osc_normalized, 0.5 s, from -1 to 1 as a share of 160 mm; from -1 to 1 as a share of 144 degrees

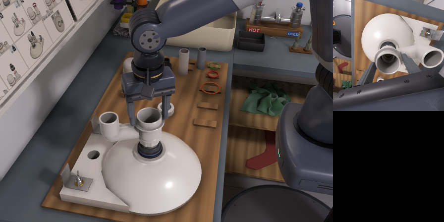R 517 176 973, 0 0 -100, 86 51 0, 70. Base. Camera 364 744 1494, 14 -75 -65, -98 -21 2

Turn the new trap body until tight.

[-0.001, 0.003, 0.002, 0.000, 0.000, 0.002, 0.09, 0.000, 0.000, 0.000]
